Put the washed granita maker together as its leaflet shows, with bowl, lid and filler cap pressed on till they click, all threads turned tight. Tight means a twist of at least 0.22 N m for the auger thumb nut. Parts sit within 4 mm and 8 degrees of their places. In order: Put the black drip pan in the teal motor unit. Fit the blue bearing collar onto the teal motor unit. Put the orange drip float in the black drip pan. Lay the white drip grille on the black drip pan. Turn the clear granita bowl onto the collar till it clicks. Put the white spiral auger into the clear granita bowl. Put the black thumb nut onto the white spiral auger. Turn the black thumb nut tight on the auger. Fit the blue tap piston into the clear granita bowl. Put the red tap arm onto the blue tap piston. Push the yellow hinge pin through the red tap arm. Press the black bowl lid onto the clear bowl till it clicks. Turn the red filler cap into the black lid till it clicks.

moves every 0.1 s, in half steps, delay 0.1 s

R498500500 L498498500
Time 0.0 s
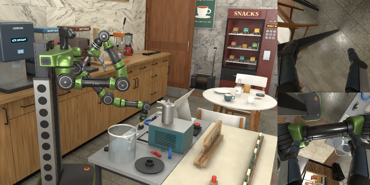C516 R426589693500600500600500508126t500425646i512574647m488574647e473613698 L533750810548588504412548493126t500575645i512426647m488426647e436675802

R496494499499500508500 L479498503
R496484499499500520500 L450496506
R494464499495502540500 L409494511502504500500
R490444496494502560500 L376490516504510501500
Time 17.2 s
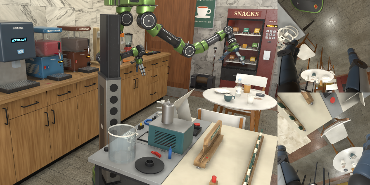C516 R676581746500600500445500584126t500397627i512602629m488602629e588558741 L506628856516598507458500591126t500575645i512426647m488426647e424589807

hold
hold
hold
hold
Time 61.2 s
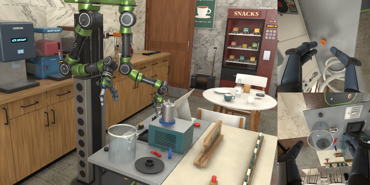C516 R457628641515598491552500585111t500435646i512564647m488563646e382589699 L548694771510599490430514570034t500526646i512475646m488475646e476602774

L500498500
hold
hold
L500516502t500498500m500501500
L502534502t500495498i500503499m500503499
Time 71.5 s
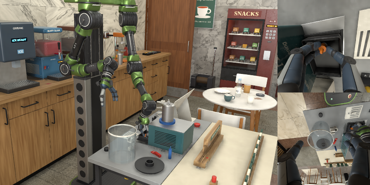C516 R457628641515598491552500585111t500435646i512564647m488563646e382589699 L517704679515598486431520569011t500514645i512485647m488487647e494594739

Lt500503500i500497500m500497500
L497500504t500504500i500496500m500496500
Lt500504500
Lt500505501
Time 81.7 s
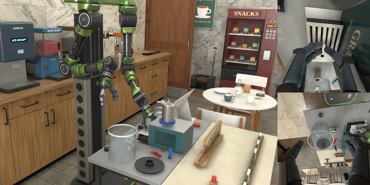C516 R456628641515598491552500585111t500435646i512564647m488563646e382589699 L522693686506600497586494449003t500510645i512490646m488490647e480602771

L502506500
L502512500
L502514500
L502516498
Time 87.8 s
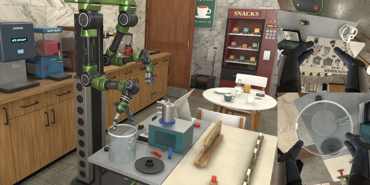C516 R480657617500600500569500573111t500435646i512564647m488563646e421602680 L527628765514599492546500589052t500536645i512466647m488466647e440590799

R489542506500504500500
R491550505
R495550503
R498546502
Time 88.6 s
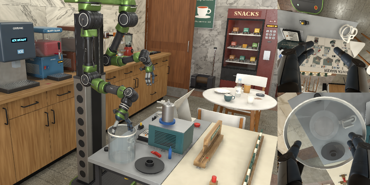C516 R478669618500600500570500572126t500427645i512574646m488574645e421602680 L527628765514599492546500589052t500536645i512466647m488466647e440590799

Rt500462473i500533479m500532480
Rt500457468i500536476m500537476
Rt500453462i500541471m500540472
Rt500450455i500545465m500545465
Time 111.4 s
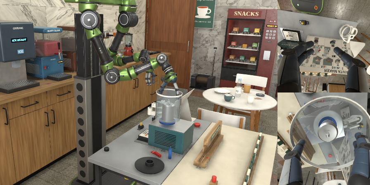C516 R554623666504600495429506570126t500439650i512585641m488585641e458596679 L528628765514599492546500589052t500536645i512466647m488466647e439590799

R496508499500500500500m500544448
R496510499i500544448m500544448
R496508499m500544448
R498510500m500544448
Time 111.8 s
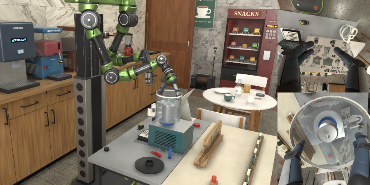C516 R554625666504600495429507570126t500439650i512585641m488585641e457596679 L528628765514599492546500589052t500536645i512466647m488466647e439590799

R498510500i500544448m500544448
R498510500m500544448
R496510501m500544448
R496508501i500544448m500544448
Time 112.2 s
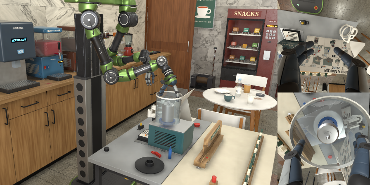C516 R554627666504600494429507570126t500439650i512585641m488585641e456596679 L528628765514599492546500589052t500536645i512466647m488466647e439590799

R496508501m500544448
R498508500m500544448
R498510500i500544448m500544448
R498514500i500544448m500544448
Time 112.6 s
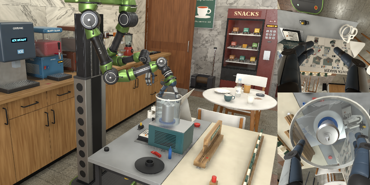C516 R554629666504600494429507570126t500439650i512585641m488585641e456596679 L527628765514599492546500589052t500536645i512466647m488466647e439590799

R498518500i500544448m500544448
R496522501i500544448m500544448
R496526501i500544448
R496530501i500544448m500544448
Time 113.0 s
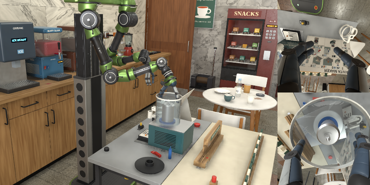C516 R554629666505600494429507570126t500439650i512585641m488585641e456596679 L527628765514599492546500589052t500536645i512466647m488466647e440589799

R496534501i500544448
R495538503i500544448
R495542503i500544448
R504502499500500500500
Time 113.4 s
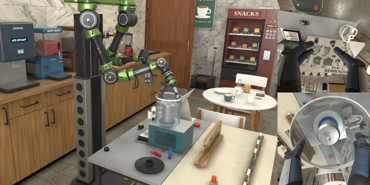C516 R554629666505600495429507570126t500439650i512585641m488586641e456596679 L527628765514599492546500589052t500536645i512466647m488466647e440589799

Ri500544448
hold
R502502500
hold
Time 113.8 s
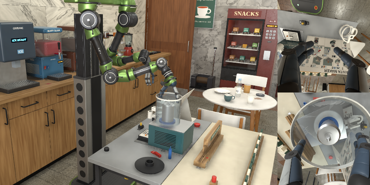C516 R555629665505600494429508570126t500440651i512587640m488587640e456596679 L527628765514599492546500589052t500536645i512466647m488466647e440590799

Rm500542449
Rm500542449
Rm500542449
Rm500542449
Rm500542449
Rm500542449
Rm500542449
Rm500542449
Rm500542449
Rm500542449
Rm500542449
Rm500542449
Rm500542449
Rm500542449
Rm500542449
Rm500542449
Rm500542449
Rm500542449
R502498502m500542449
R502496502t500456476i500520484m500520484
R502494502t500484493i500487504m500487504
Rt500489494i500480505m500479505
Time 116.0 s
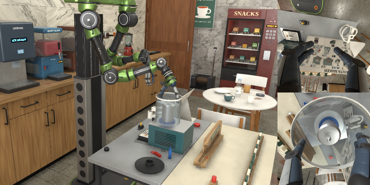C516 R555629665505600494429508570126t500441651i512587641m488587640e456596679 L527628765514599492546500589052t500536645i512466647m488466647e440590799

Rt500492495i500479504m500479504
Rt500496497i500490503m500491503
Rt500494498i500497501m500497501
R501494496t500507501i500489503m500488503 L500502500
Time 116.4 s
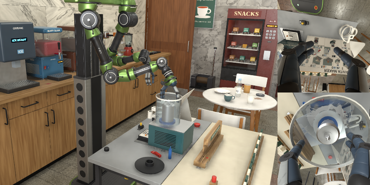C516 R555629666504600495429507570111t500439647i512567646m488567646e457596679 L527628765514599492546500589052t500536645i512466647m488466647e440590799

R498474500t500520501i500479503m500478503 L515514505504498503500
R496448501t500526500i500475502m500475502 L535532512509496508500
R488434500502506500500t500490497i500506498m500506498 L563552523514494514500
R477432494504516501500 L582570532519492519500
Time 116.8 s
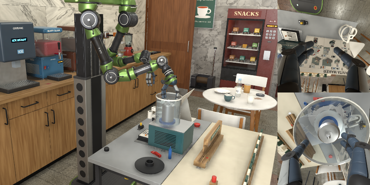C516 R555625666505600495429507570077t500455649i512550649m488550649e457596679 L530630766513599494546500589052t500536645i512466647m488466647e441591796

R448444483506530499500 L592580545519492519500
R415458472509544497500 L590586557517492519500
R383480462509552495500 L574586577510496514500
R361498459509556493500t500503500i500497500m500496500 L557584595501498506500
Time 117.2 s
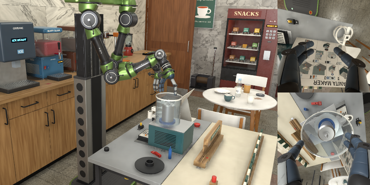C516 R550616664505600497437506577108t500437646i512563647m488562647e456596678 L542641771503600503542496590052t500536645i512466647m488466647e455598782

R349512457507556493500t500505500i500495500m500495500 L542582604496500499500
R345520458505556493500i500495500 L533580605494502497500
R344526460505554495500t500509501i500493501m500493501 L527572596495502495500
R346528461505556495500t500501500i500498500m500499500 L523562583495502495500
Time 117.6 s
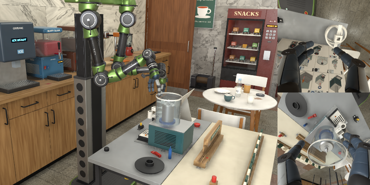C516 R525616657509600500467503594102t500440645i512560646m488559646e438601677 L553657788498600503542498591052t500536645i512466647m488466647e461600775

R348530461503556496500 L518548564
R348528461503556496500 L511534546
R346528463501554496500i500501500 L506520527498500498500
R346528465501554494500
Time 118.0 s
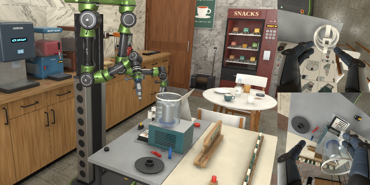C516 R501621651513599499499501600099t500441646i512557647m488557647e416601679 L557666800499600500542500591052t500536645i512466647m488466647e465601772

R347526467501554494500
R353526468501554496500
R367522472499550496500
R386520477498542498500
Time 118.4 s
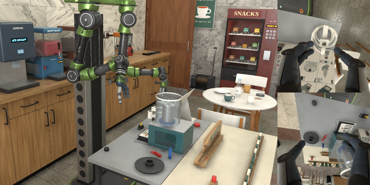C516 R476625645516599496529500596100t500441645i512558647m488558646e393596687 L557668802500600499542501591052t500536645i512466647m488466647e466601772

R412514483498532498500
R435510489500524500500
R461506494500516500500
hold
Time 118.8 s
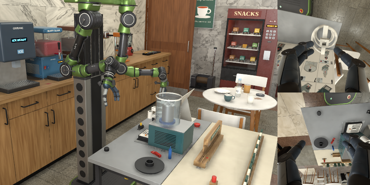C516 R459628641516598492549499587100t500441645i512558647m488558646e383590698 L557668802500600500542500591052t500536645i512466647m488466647e465601772

hold
hold
R498500500
hold
L500506502i500501500m500501500
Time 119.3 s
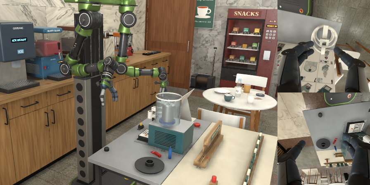C516 R457628641515598491552499585100t500441645i512558647m488558646e382589699 L557668802500600500542500591052t500536645i512466647m488466647e465601772

L500522502t500493499i500506499m500505499
L500536502502500500500t500498500i500503500m500503500
L500546502t500494499i500505499m500505499
L500546502t500485496i500512497m500512497
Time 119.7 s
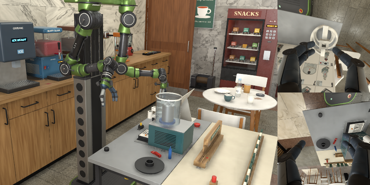C516 R457628641515598491552499585100t500441645i512558647m488558646e382589699 L557671802500600500542500591045t500532645i512469647m488469646e466601772

L500542500t500497500i500503500m500502500
L500532500t500502501i500498501m500498501
hold
hold
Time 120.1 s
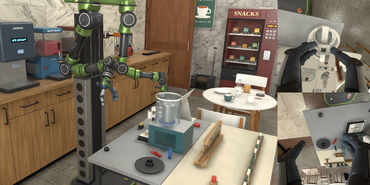C516 R457628641515598491552499585100t500441645i512558647m488558646e382589699 L558678802500600500542500591038t500528645i512473646m488473646e468601772

L498502500
Lt500493500i500508500m500508500
Lt500489500i500512500m500512500
Lt500489500i500512500m500512500
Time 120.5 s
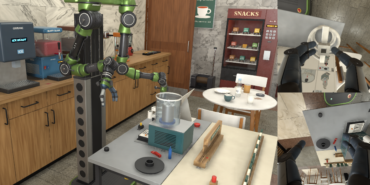C516 R457628641515598491552499585100t500441645i512558647m488558646e382589699 L557679802500600500542500591036t500527645i512474647m488474647e468601772

Lt500495499i500505499m500504499
Lt500487495i500510496m500510496
Lt500477490i500517493m500517493
Lt500476488i500519492m500519492
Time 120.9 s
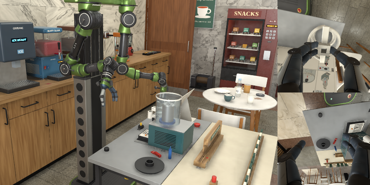C516 R457628641515598491552499585100t500441645i512558647m488558646e382589699 L557679802500600500542500591025t500521645i512479647m488479646e468601772

Lt500475488i500520492m500520492
Lt500476489
Li500521492
Lm500521492
hold
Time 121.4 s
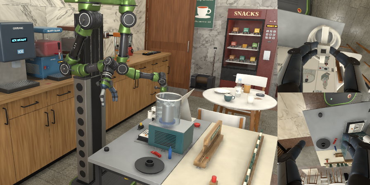C516 R457628641515598491552499585100t500441645i512558647m488558646e382589699 L557679802500600500542500591024t500520644i512480646m488479646e468601772

L500496502
L500472500
L498442498500502500500
L498414486500508500500
L499400469502518500500
